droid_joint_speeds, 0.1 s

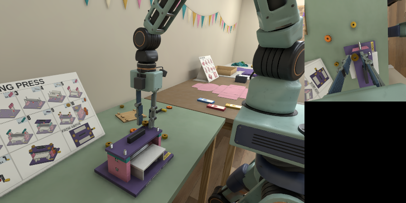R joints -64 31 -46 124 36 40 79, 387 166 927, 0 1 -100, -100 -7 0, 37. Torso joints 385. Base. Camera 43 638 1203, 53 -79 -33, -83 -56 3

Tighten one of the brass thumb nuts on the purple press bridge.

[0.46, -0.18, 0.54, -0.01, -0.41, -0.13, -1.71, 0.73, 0.000, 0.000, 0.000, 0.00]
